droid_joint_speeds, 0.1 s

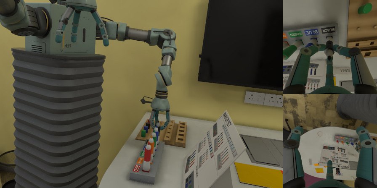R joints 112 52 -80 120 -114 135 113, 377 -242 517, 0 0 -100, 0 100 0, 142, tips 0 -82 147, 71 41 147, -71 41 147. L joints 91 36 -133 102 -116 57 -172, 452 227 124, 0 0 -100, -68 73 0, 21, tips 0 17 146, 17 -10 146, -16 -9 146. Torso joints 490. Base. Camera 957 -818 534, -50 84 -21, 85 52 9

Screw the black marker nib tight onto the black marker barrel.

[0.00, 0.00, 0.00, 0.00, 0.00, 0.00, 0.00, 0.00, 0.000, 0.000, 0.000, 0.000, 0.000, 0.000, 0.000, 0.000, 0.000, -0.01, 0.01, 0.02, 0.00, -0.01, 0.02, 0.13, 0.84, 0.000, 0.011, 0.000, 0.021, -0.010, 0.001, -0.021, -0.010, 0.000, 0.000, 0.000, 0.000, 0.00]
